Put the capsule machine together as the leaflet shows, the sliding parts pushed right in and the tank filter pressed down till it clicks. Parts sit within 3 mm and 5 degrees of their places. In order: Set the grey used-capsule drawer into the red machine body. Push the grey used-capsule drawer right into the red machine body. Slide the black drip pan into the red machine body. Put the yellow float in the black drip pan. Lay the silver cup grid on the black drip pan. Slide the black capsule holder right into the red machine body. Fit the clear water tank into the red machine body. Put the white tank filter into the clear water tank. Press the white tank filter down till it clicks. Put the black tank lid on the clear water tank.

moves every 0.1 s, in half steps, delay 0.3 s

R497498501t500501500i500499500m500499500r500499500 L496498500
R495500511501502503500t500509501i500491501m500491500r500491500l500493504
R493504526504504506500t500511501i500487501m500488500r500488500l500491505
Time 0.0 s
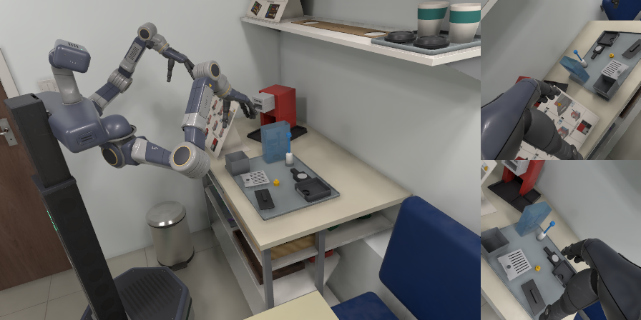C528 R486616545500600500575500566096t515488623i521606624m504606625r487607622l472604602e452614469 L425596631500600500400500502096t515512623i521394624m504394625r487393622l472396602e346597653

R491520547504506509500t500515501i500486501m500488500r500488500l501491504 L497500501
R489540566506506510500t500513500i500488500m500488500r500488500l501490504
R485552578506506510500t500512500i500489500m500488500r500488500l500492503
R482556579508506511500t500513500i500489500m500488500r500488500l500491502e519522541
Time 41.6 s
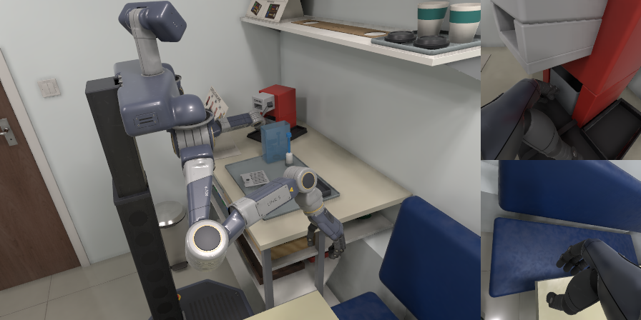C528 R542675438475597503594525475044t515517624i521576626m504577625r488577622l473579609e469626393 L526689680562574526538501408096t515513623i521391623m504394625r487393622l472395602e438652600

L465498473500504500500i499503502
L472498475i497505502
L484500487i497505502
L495500496i498503501
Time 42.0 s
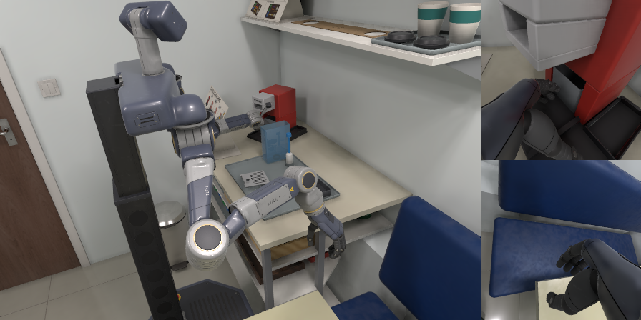C528 R542675438475597503594525475044t515517624i521576626m504577625r488577622l473579609e469626393 L524689678562574525537501407096t515513623i525389622m504394625r487393622l472395602e435654597

hold
hold
hold
hold
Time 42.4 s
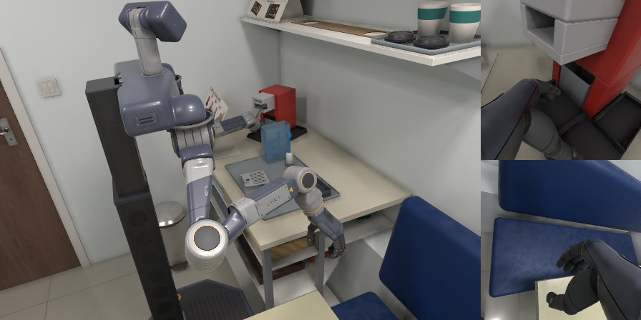C528 R542675438475597503594525475044t515517624i521576626m504577625r488577622l473579609e469626393 L520689675562574525536501407096t515513623i522394624m504394625r487393622l472395602e431657594

Li500499500
Lt500504499i500494498m500497499r500499500
Lt497512494i500487493m500490494r500494497l500497498
Lt501519488i500482488m500482488r500490494l499493495
Lt502518487i500482487m500482487r500481487l498485488
Lt501512489i500488489m500489491r500486489l498484486
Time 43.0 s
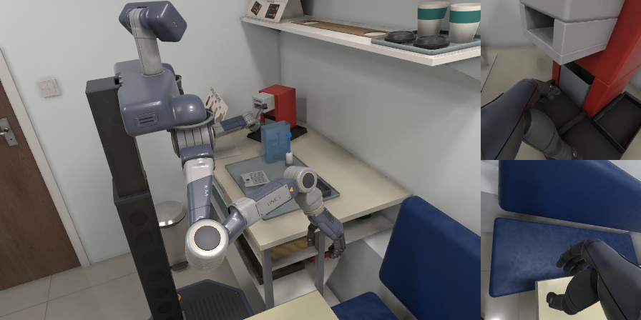C528 R542675438475597503594525475044t515517624i521576626m504577625r488577622l473579609e469626393 L520689675562574525536501407096t515515622i521391623m504392625r487392622l472395602e431657594

Lt501506494i500494493m500492493
Lt499502497r500493494
Lm500497498r500495496l499496495
L495494496t499496505i500507506m500506506r500504504l502505505
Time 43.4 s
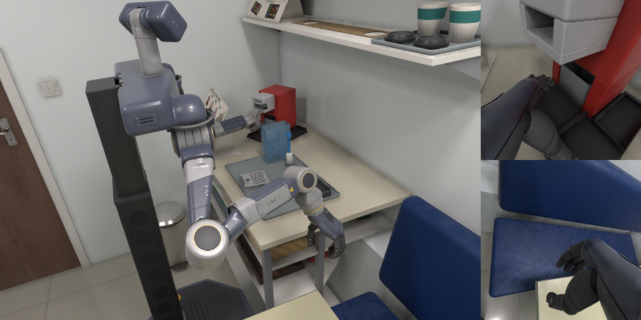C528 R542675438475597503594525475044t515517624i521576626m504577625r488577622l473579609e469626393 L520689675562574525536501407096t516535608i521372609m504373611r487375609l470380590e431657594

L481480486506498501500t500488510i500511510m500512510r500510508l502505505
L468462473512494504500t500494505i500501501m500501500r500505504l501503503
L464438467521490503500t500501499i500501500m500501500r500502501l500502502
L464422464528486503500t500500499i500504503m500504503r500503502e480518463
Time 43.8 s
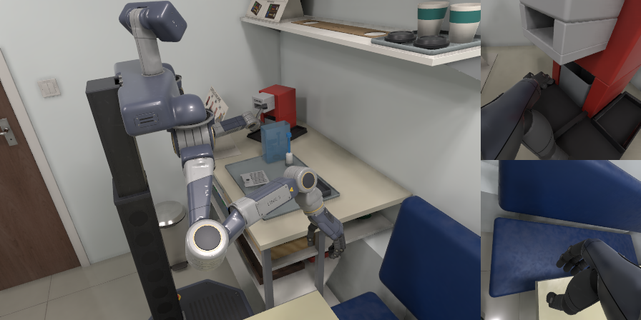C528 R542675438475597503594525475044t515517624i521576626m504577625r488577622l473579609e469626393 L519688674562574525536502407096t515534609i521374611m504373612r487373608l471380590e430658592

L467416462531484503500t500499501i500505504m500504504
L475414459531484503500t500497503i500505504m500505504
L485414455532484501500t500498502i500502501r500501501
L494414451533484502500t500497501
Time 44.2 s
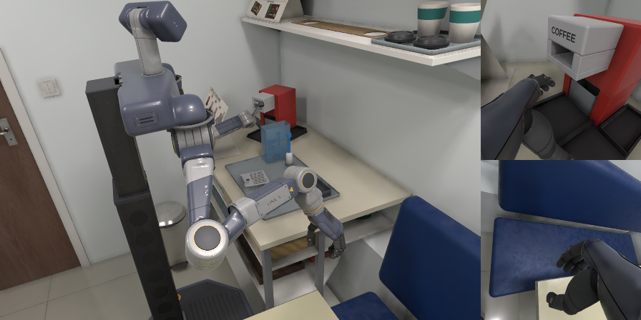C528 R542675438475597503594525475044t515517624i521576626m504577625r488577622l473579609e469626393 L511674667557570543543518412096t515530612i521379615m504378616r487379613l472385594e426662584

L506416443533484502500t500498501i500502501m500501501
L519422435530486502500t500491504i500506502m500504501e527492518
L536432428527488501500t500499501i500499500m501500500e543484532
L551446425522490500500i500498499m500499500
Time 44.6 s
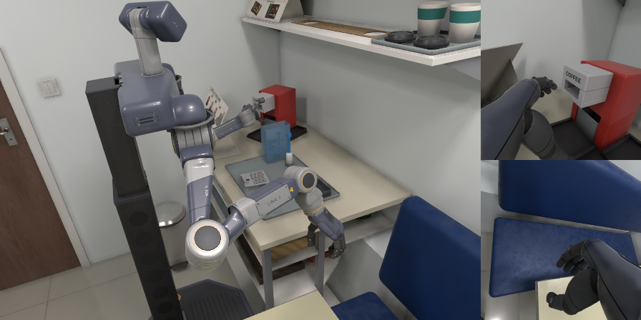C528 R542675438475597503594525475044t515517624i521576626m504577625r488577622l473579609e469626393 L508657659551560562552537423096t515527615i521382617m504381618r487381614l472385594e427663580

L564464422514492500500m500498499
L571480422507494500500
L575490424
L574498427
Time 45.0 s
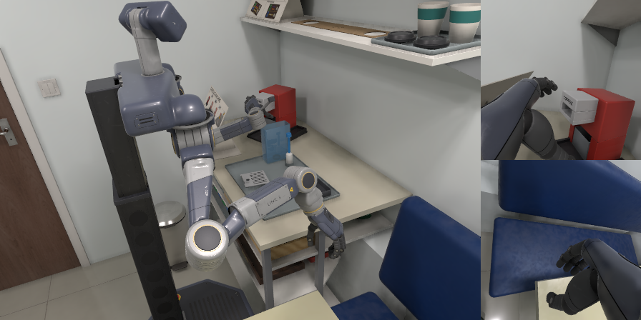C528 R542675438475597503594525475044t515517624i521576626m504577625r488577622l473579609e469626393 L517641642543545578559552438096t515523617i521383617m504382618r487381614l472385594e440659586

L575506429497500499500
L574512430496502501500
L572516428491504501500e571470455
L571520429488504501500
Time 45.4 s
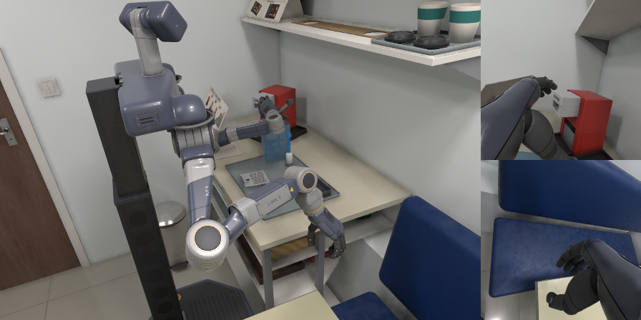C528 R542675438475597503594525475044t515517624i521576626m504577625r488577622l473579609e469626393 L534640626541544580560553440096t515524616i521382617m504382618r487381614l472385594e458652585

L570522428488504501500
L567526427487504502500
L561530426485506503500
L559532425482508502500
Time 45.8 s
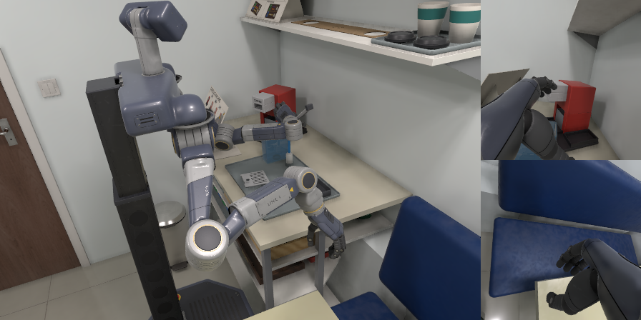C528 R542675438475597503594525475044t515517624i521576626m504577625r488577622l473579609e469626393 L550644609542549577559550436096t515524616i521382617m504382618r487381614l472385594e473644574

L553534424481508503500
L545536420479508504500
L531540417474508505500
L518542414471508507500
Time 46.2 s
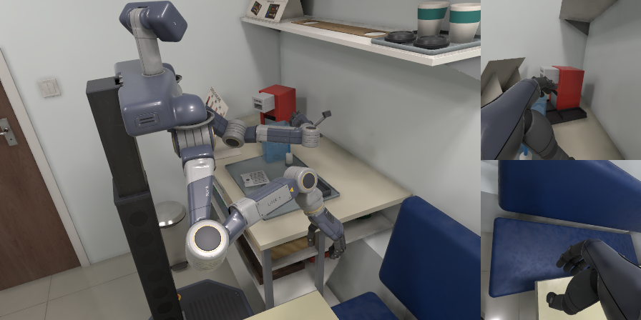C528 R542675438475597503594525475044t515517624i521576626m504577625r488577622l473579609e469626393 L563651594544556570556544430096t515524616i521382617m504382618r487381614l472385594e482637563

L499544415469510508500
L483544416471510510500
L464544421469510511500
L450540425467510512500
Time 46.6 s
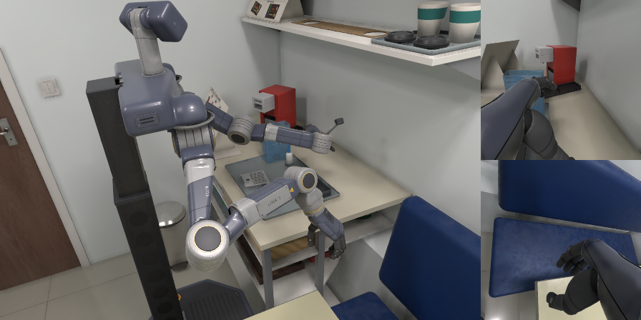C528 R542675438475597503594525475044t515517624i521576626m504577625r488577622l473579609e469626393 L571660575545570556550532420096t515524616i521382617m504382618r487381614l472385594e488627548

L440540432468510514500
L436538439471508514500
L437534448476506514500
L445530460481506510500
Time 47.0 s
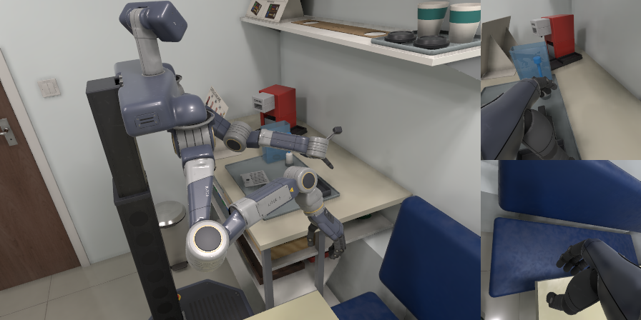C528 R542675438475597503594525475044t515517624i521576626m504577625r488577622l473579609e469626393 L564671556542584535542516411096t515524616i521382617m504382618r487381614l472385594e483634545

L459526474486504507500
L474520486490502507500
L487510494
hold
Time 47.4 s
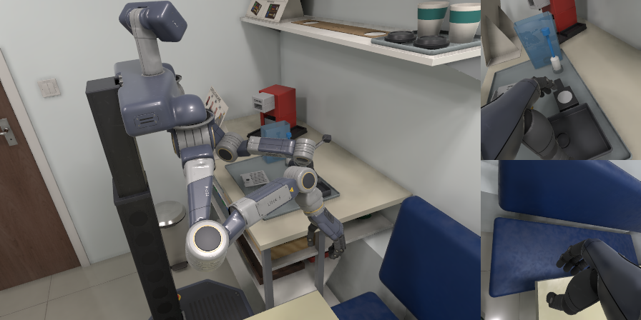C528 R542675438475597503594525475044t515517624i521576626m504577625r488577622l473579609e469626393 L551679543535592516536502407096t515524616i521382617m504382618r487381614l472385594e475644545

hold
hold
hold
hold
L498498504
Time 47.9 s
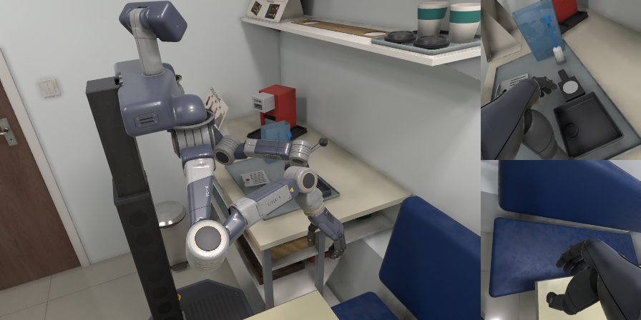C528 R542675438475597503594525475044t515517624i521576626m504577625r488577622l473579609e469626393 L548682541532594511535500406096t515524616i521382617m504382618r487381614l472385594e473646545

hold
L497498502
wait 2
L499508503499500506500
L499518503496500512500
L502526503493500514500
L504532502494500513500
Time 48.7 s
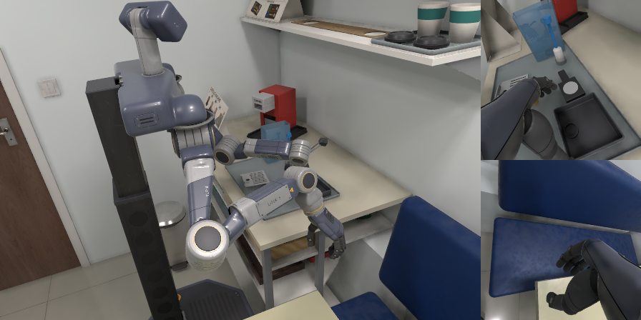C528 R542675438475597503594525475044t515517624i521576626m504577625r488577622l473579609e469626393 L548682541532594511535500406096t515524616i521382617m504382618r487381614l472385594e474645545

L502536503497500509500
L501536502497500507500
L499532503
L499524503
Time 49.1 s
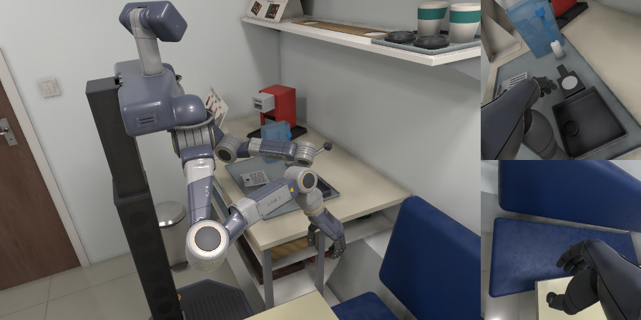C528 R542675438475597503594525475044t515517624i521576626m504577625r488577622l473579609e469626393 L548688542522597508535500406096t515524616i521382617m504382618r487381614l472385594e476643544

L498514504
hold
hold
hold
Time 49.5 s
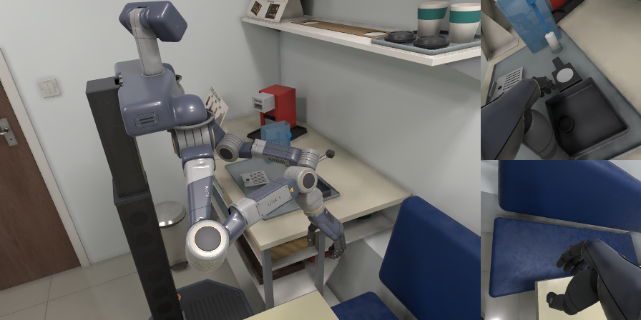C528 R542675438475597503594525475044t515517624i521576626m504577625r488577622l473579609e469626393 L549695542519598507535500406096t515524616i521382617m504382618r487381614l472385594e477641543

Lt500495503i500505503m500504503r500505503l500505504
hold
Li500504503m500504503r500505503l500505504
Lt500498501i500504503m500505503r500504503l500507505
Li500505503m500505503r500504503l500508505
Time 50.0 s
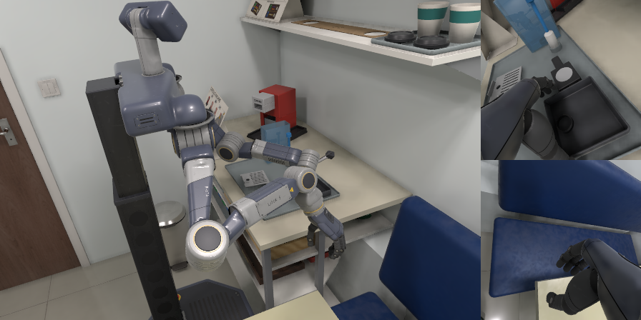C528 R542675438475597503594525475044t515517624i521576626m504577625r488577622l473579609e469626393 L549696542520598507535500406096t515522618i521385618m504383619r487383616l472388597e477642543

Lt500499501i500507504m500505503r500504503l500506504
Lt500495503i500508504m500505503r500506503
Lt500494503i500508503m500505502r500506502l500503502
Lt500493503i500508503m500505501r500506501l500504502
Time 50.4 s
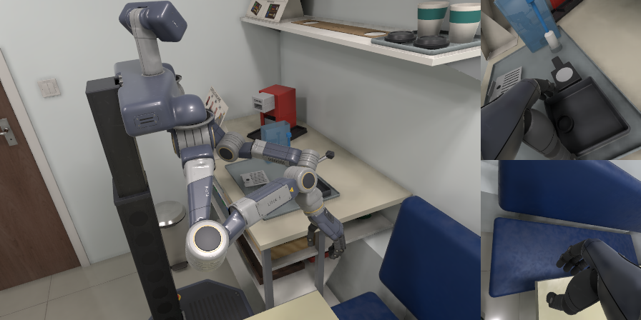C528 R542675438475597503594525475044t515517624i521576626m504577625r488577622l473579609e469626393 L549695542520598508535500406096t515519620i521388621m504389623r488389619l472397603e477641543

Lt500497501i500501500m500505500r500505500
Lt500495502i500501501m499500500r500499500l500499500
Lt500487504i500505501m500501500r500501500
Lt500479506i500509503m500503501r500502501
